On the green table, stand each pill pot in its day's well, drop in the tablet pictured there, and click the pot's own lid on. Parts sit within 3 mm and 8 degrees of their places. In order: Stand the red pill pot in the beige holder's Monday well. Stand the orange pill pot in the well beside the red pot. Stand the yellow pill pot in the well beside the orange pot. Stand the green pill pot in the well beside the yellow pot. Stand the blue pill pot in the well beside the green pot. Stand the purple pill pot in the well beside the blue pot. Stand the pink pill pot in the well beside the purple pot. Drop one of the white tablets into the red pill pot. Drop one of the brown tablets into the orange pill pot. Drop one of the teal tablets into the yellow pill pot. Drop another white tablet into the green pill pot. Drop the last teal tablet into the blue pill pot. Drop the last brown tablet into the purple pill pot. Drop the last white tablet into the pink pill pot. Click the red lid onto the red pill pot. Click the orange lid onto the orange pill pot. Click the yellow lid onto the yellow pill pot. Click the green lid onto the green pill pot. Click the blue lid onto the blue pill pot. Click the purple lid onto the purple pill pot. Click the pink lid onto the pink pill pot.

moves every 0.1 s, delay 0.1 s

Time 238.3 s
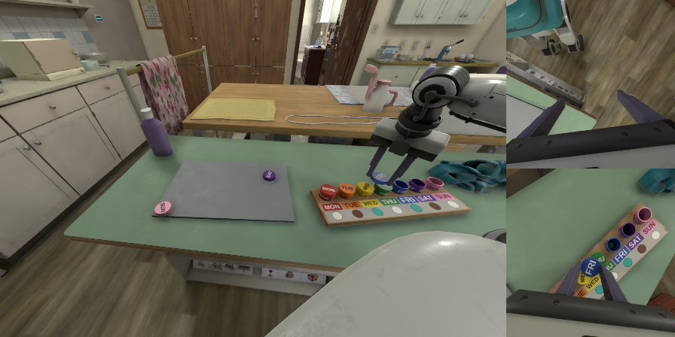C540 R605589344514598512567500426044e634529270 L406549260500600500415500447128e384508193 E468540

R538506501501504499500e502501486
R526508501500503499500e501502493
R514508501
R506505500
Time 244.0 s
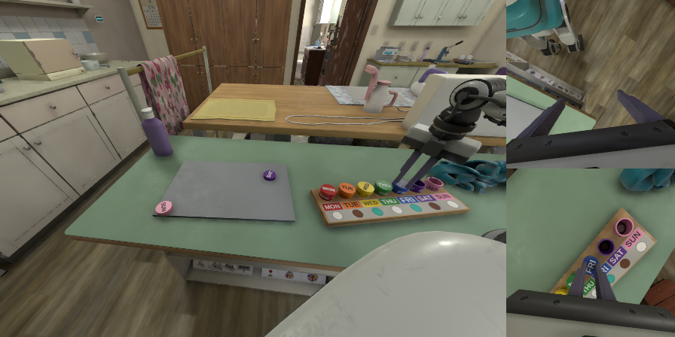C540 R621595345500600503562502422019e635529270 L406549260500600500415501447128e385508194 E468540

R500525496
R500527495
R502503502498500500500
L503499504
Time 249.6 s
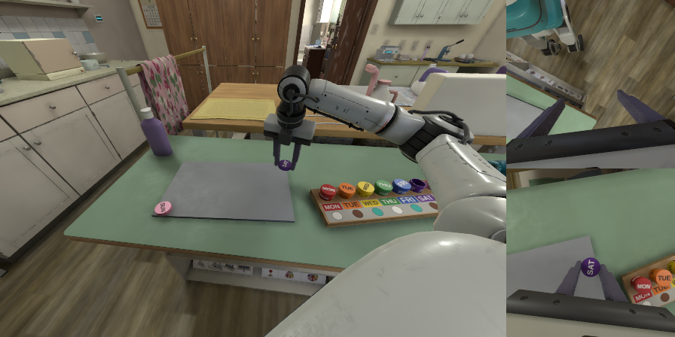C540 R537589361508598518590501456045e601543321 L406549260500600500415500447128e384508193 E468540

R554498492500507499500
R555500492499508500500
R555501492499508500500
R554500492500508500500
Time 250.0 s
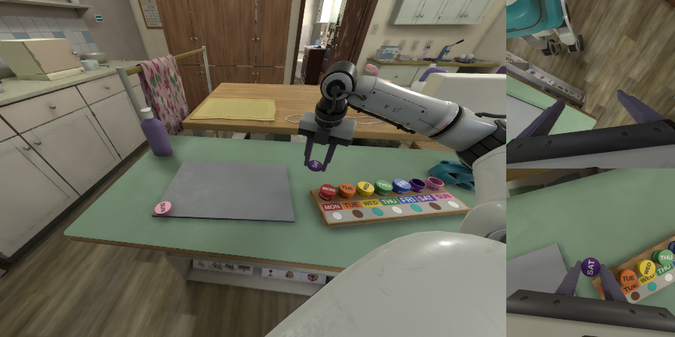C540 R561588357510598517585501447045e618539306 L406549260500600500415500447128e384508193 E468540

R554500492500509499500
R554500492500509499500
R555500492499509500500e520492461
R555500492500508500500
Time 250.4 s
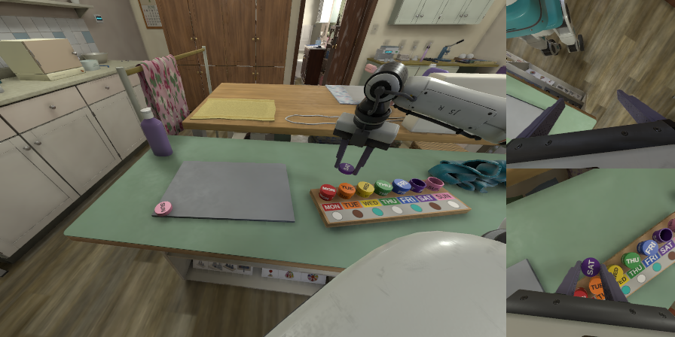C540 R585588354513598515577500436045e629534288 L406549260500600500415500447128e384508193 E468540

R554500493500508500500
R554500492500508499500
R555500492500507499500
R554501493500506499500
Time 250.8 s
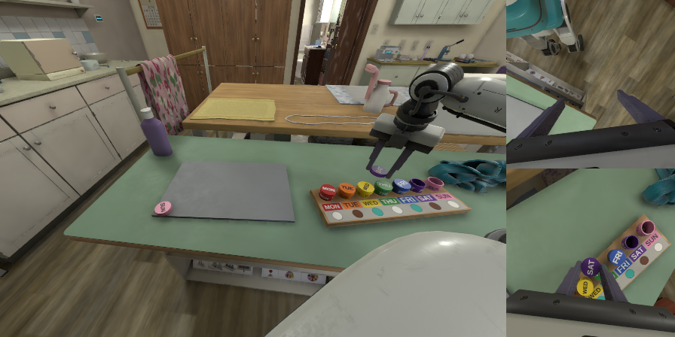C540 R609588350514598513569500427045e633531273 L406549260500600500415500447128e384508193 E468540

R552503493500506500500e504499477
R545504494500504500500e503502482
R536506494500503499500
R524507496
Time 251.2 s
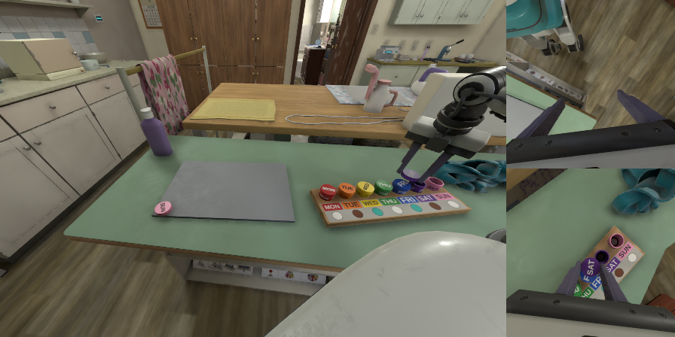C540 R630590347514598512563500423045e635531265 L406549260500600500415500447128e384508193 E468540

R514507498
R506505500
R502502500
hold
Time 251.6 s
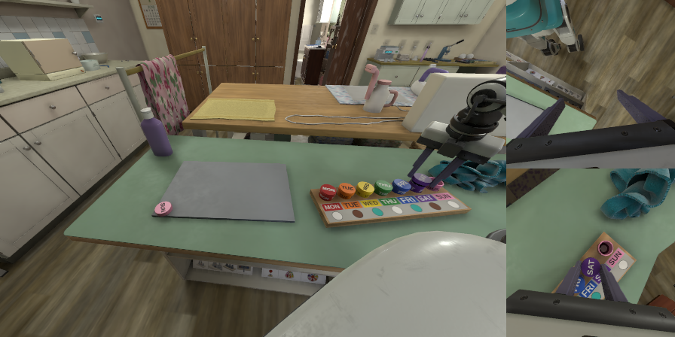C540 R636592346515598512563500422045e635530264 L406549260500600500415500447128e384508193 E468540

hold
R499500500
R499501500
R499502500
R500504500
R500506500
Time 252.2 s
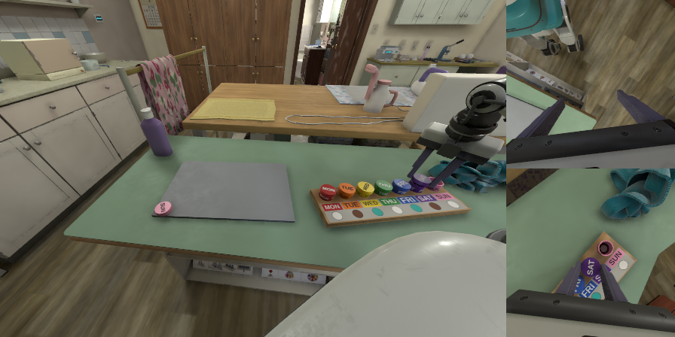C540 R635593346515598512563500422045e635530264 L406549260500600500415500447128e384508193 E468540

R500506500
R500505500
R501505500
R501506499
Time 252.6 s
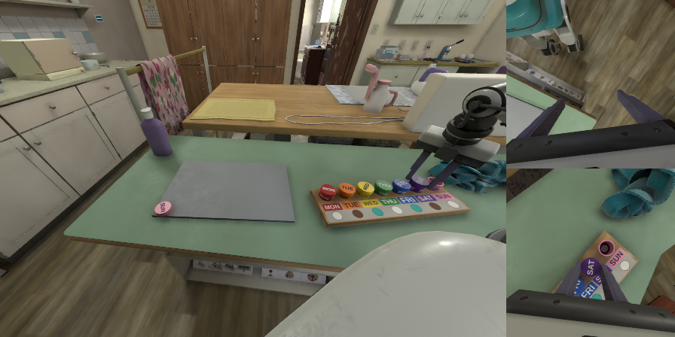C540 R635596346515598512563500422045e635530264 L406549260500600500415500447128e384508193 E468540

R500506499
R500500500
hold
hold
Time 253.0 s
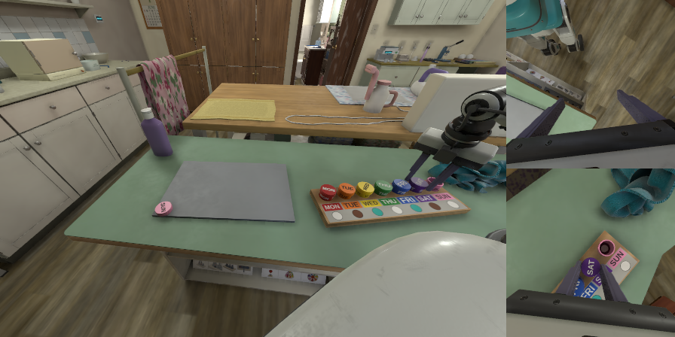C540 R636596346516598512563500422045e635530264 L406549260500600500415500447128e384508193 E468540

hold
hold
hold
R500500500500500500513
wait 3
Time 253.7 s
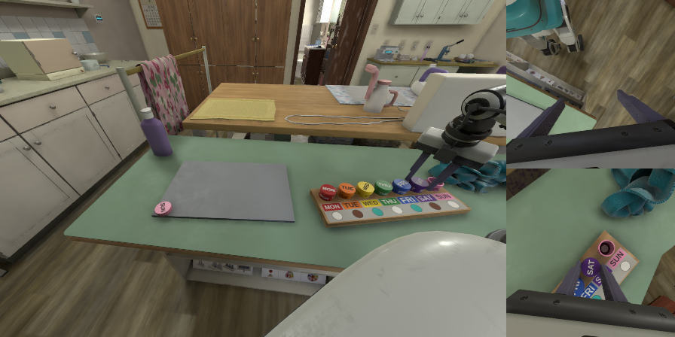C540 R636596346516598512563500422049e635530264 L406549260500600500415500447128e384508193 E468540

hold
R500496500497500504500
R500491500494501508500
R500492501492500510500
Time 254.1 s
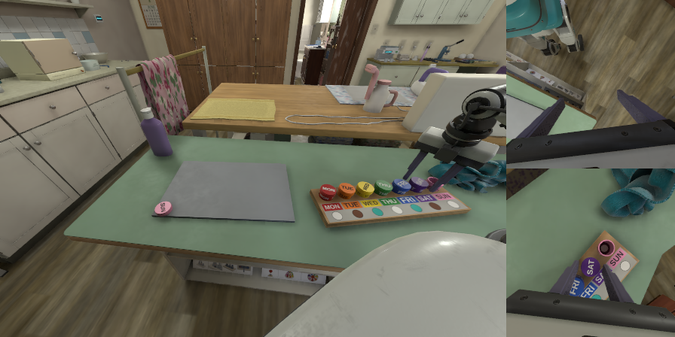C540 R636595346511599509562500422058e635531266 L406549260500600500415500447128e384508193 E468540

R500497500492500510500
R499500500495500506500
R500500500498500502500
hold
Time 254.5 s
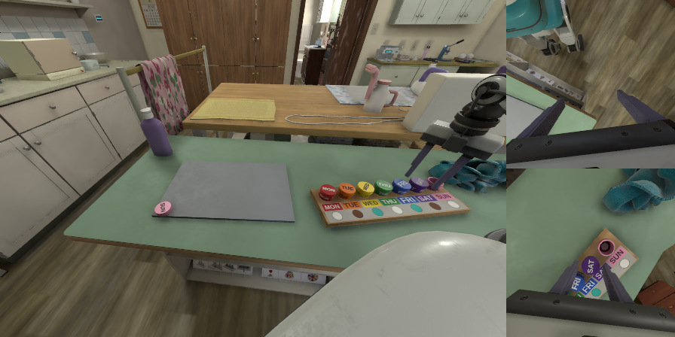C540 R635594346500600500562500422058e634531272 L406549260500600500415500447128e384508193 E468540

R500500500500500500462
hold
hold
hold
hold
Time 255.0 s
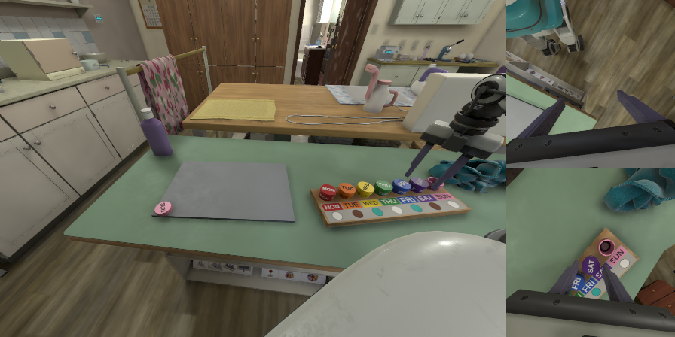C540 R635594346500600500562500422043e634531272 L406549260500600500415500447128e384508193 E468540

hold
hold
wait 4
R500502500
R500505500
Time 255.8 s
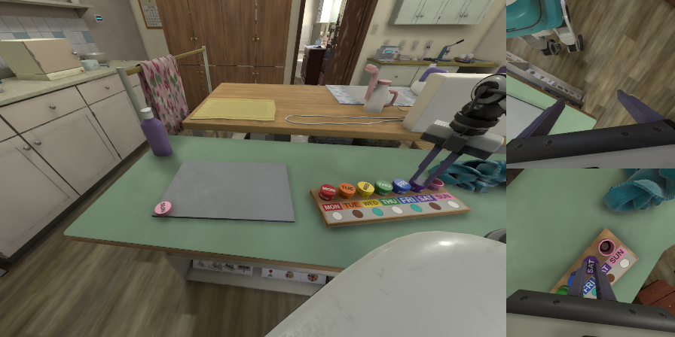C540 R636594346500600500562500422020e634531272 L406549260500600500415500447128e384508193 E468540

R500506499
R500507499
R500509499
R499511498
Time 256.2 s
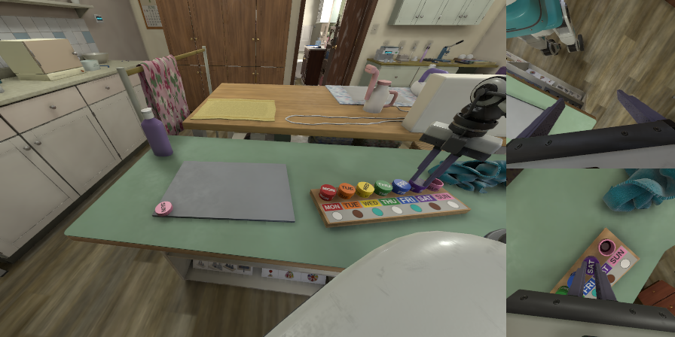C540 R636595347500600501562500422020e634531272 L406549260500600500415500447128e384508193 E468540

R499514498
R500516497
R500518497
R500521497
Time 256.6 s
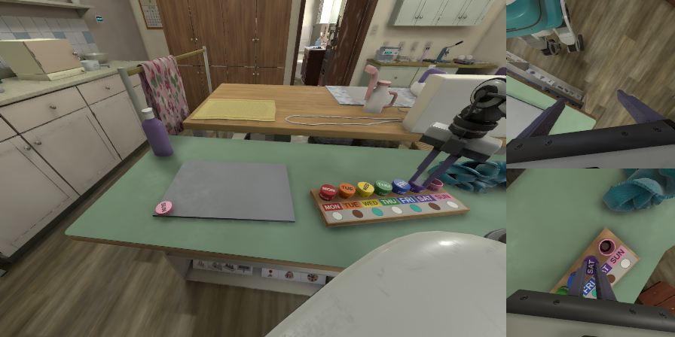C540 R636595347500600502562501422020e635531271 L406550260500600500415501447128e385509194 E468540

R500523496
R500525496
R500527496
R502503502498500501500
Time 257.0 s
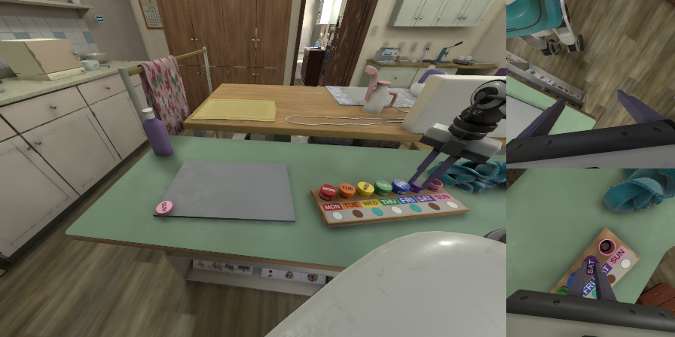C540 R636595347501600503562502422020e635531271 L406550260501600500415501447128e385509194 E468540

hold
hold
R500504499
hold
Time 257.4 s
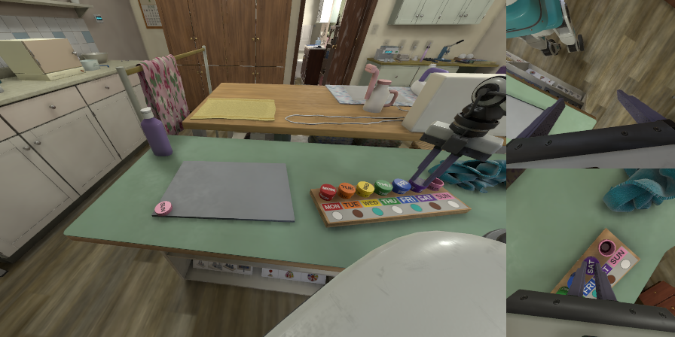C540 R636594347500600502562501421020e634531271 L406549260500600500415500447128e384508193 E468540

L501500501
R498500499498499500500
R492491498
R482484498500499500540
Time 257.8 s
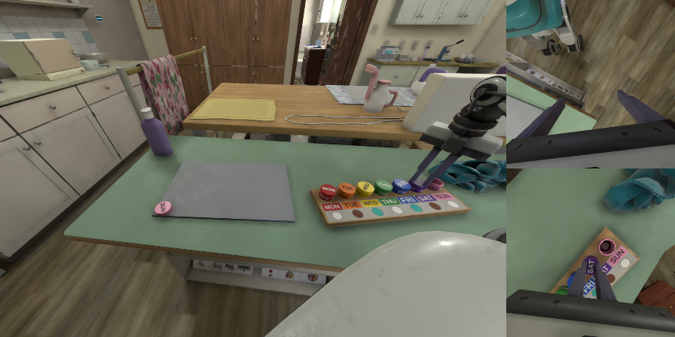C540 R634593346500600500563500422020e634530271 L406549260500600500415500447128e384508193 E468540

R466486496500498500540
R454492496500497499540
R448498496500496499540e500503503
R446500495501496500526e499505508
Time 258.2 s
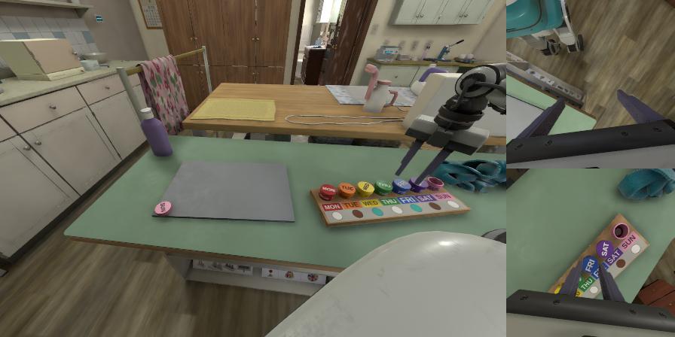C540 R616589344502600501566499425060e634530271 L406549260500600500415500447128e384508193 E468540

R446500495501495500500e498505512
R446500495501494499500
R446501495501494499500
R446501495501494500500
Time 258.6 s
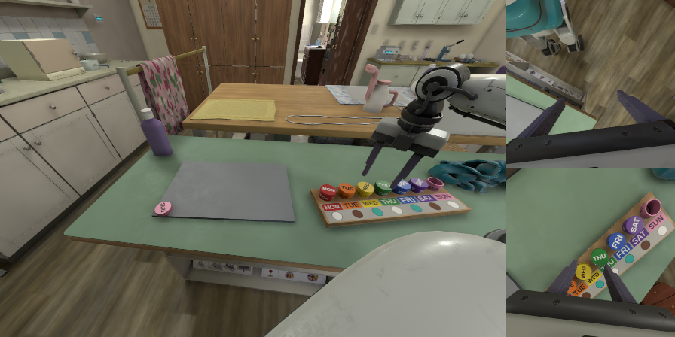C540 R592589342504600503572500430065e632532279 L406549260500600500415500447128e384508193 E468540

R446500495501493500500
R447500495501493500500
R447500495501493499500
R446500494501493499500
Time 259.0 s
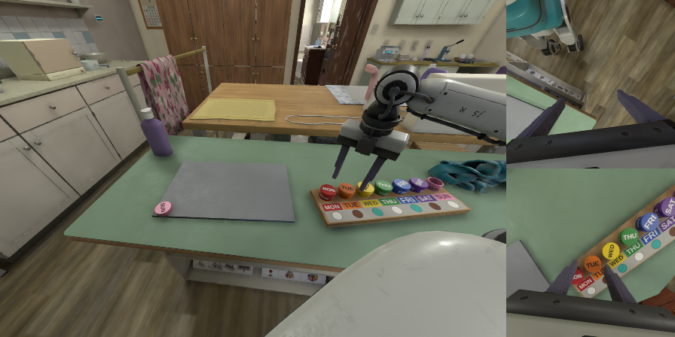C540 R568589340505600506579500438065e626535294 L406549260500600500415500447128e384508193 E468540

R446500495501492499500
R446501495501492500500
R446500495502492500500e461511542
R446500495502492499500e456509540
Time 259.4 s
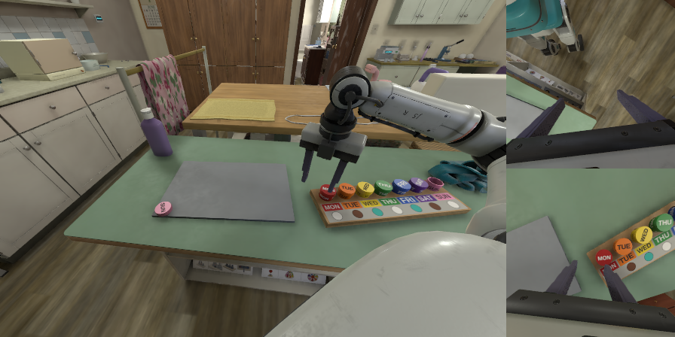C540 R545589337505599508585500448065e611542313 L406549260500600500415500447128e384508193 E468540

R446500495502492499500e454505536
R446501495502492500500e452498531
R446500495502492500500e454488526 L500501500
R446500495502492500500e453480521 Le500500500
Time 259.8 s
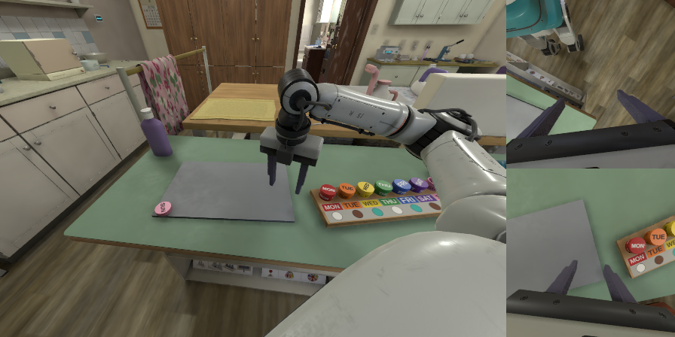C540 R521589335506599512591499459065e590540327 L406549260500600500415500447128e384508193 E468540

R446500495502492500500e450479517
R446500495502492500500e449486513
R446500495502493500500e449483508
R446500494502493500500e448485504
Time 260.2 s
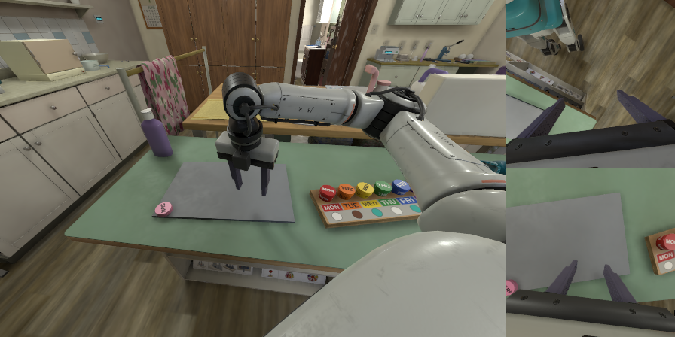C540 R497589333506599516595499469065e567532333 L406549260500600500415500447128e384508193 E468540

R446499495502493501500
R446501495502493501500
R446501495502494500500
R446501494502494500500
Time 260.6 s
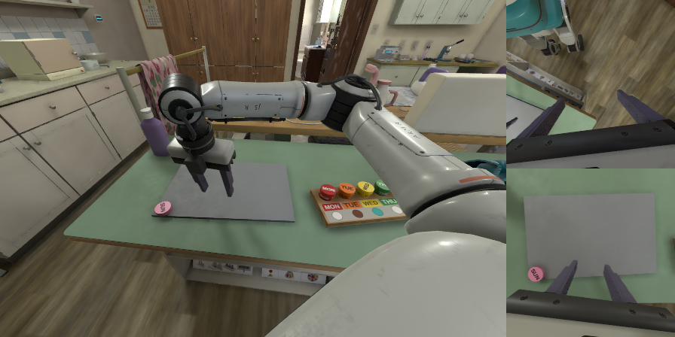C540 R473589330505598519598499479065e543530332 L406549260500600500415500447128e384508193 E468540

R446501495502494501500
R446503495501495501500
R448506495501496501500
R453510496501497501500
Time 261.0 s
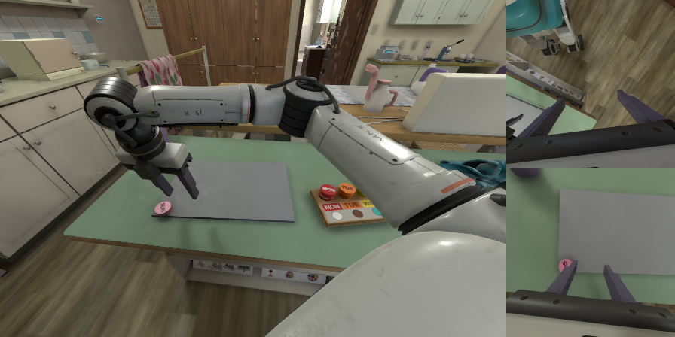C540 R450590328504598521599499486065e521530324 L406549260500600500415500447128e384508193 E468540

R463515497501497501500
R475517498
R487515500
R495511501
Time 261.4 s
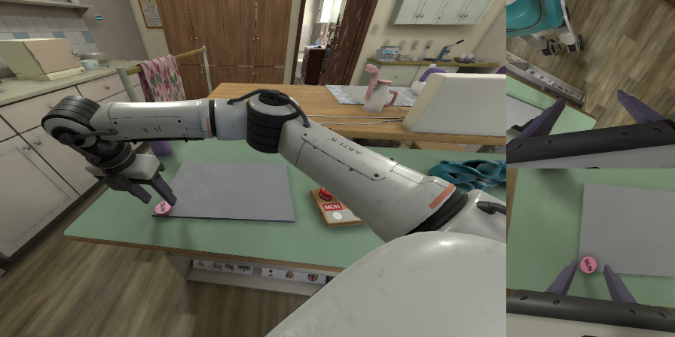C540 R438596327503598522599499489065e511533318 L406549260500600500415500447128e384508193 E468540

hold
R500502500
hold
R500500500
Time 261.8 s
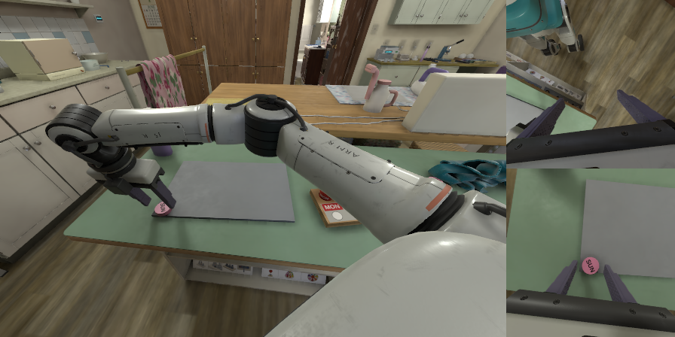C540 R437598327503598522599500489065e511534318 L406549260500600500415500447128e384508193 E468540

R500502500
R500509500
R500515501
R500514500
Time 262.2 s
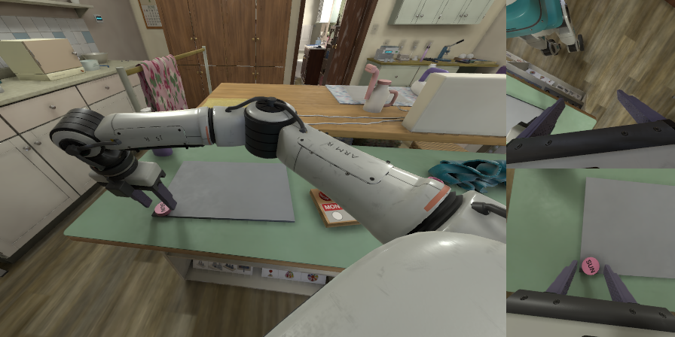C540 R437601327503598522599500489065e511535318 L406549260500600500415500447128e384508193 E468540

R500509500
R500505500
hold
hold
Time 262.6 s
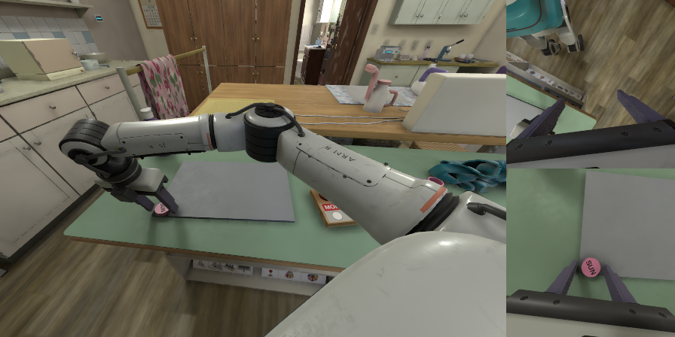C540 R437604327503598522599500489065e511537318 L406549260500600500415500447128e384508193 E468540

R500499500500500500474
hold
R500500500
hold
hold
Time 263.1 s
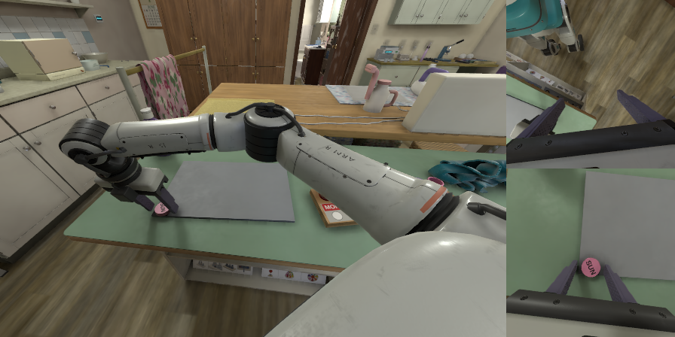C540 R437604327503598522599500489056e511537318 L406549260500600500415500447128e384508193 E468540

hold
hold
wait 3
R504487500
R509474501
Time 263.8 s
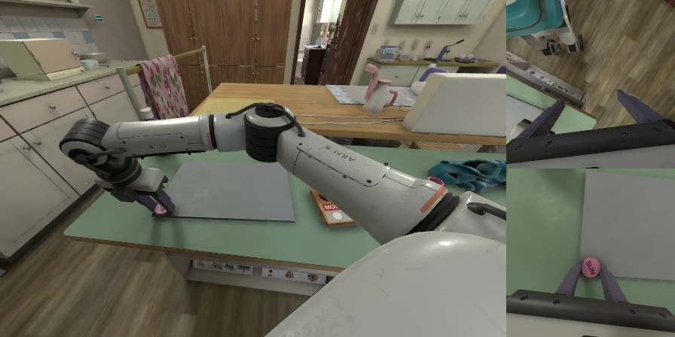C540 R438603327503598522599500489044e511536318 L406549260500600500415500447128e384508193 E468540

R522469502500501500500
R537471503500502500500
R548478505500503500500
R553487505499504499500
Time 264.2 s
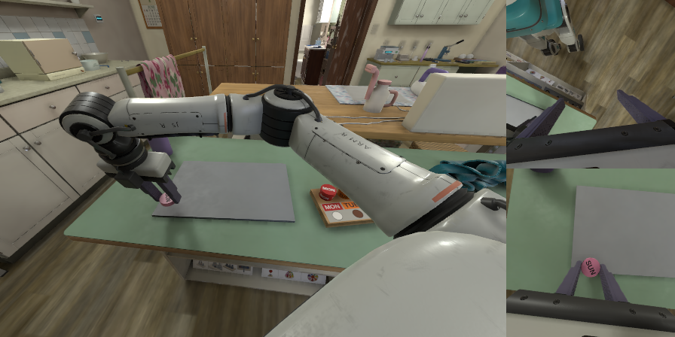C540 R450591328502597523599501487044e525530326 L406549260500600500415500447128e384508193 E468540

R555494506499505499500
R556499505499505499500
R556501505499505499500
R556501505499506498500
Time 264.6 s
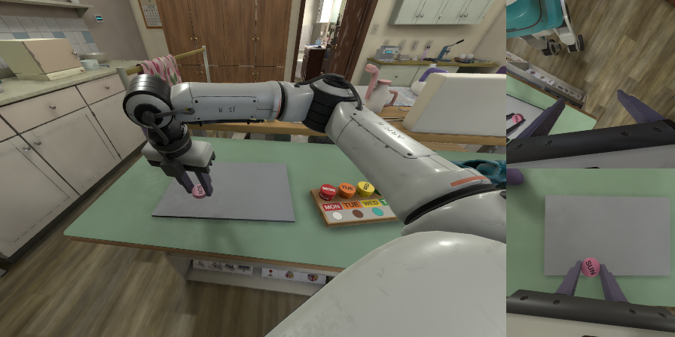C540 R473588330503597522598501481044e547530333 L406549260500600500415500447128e384508193 E468540

R556501505499506498500
R556501505500507499500e552499499
R557501506500507499500
R557500506499507499500
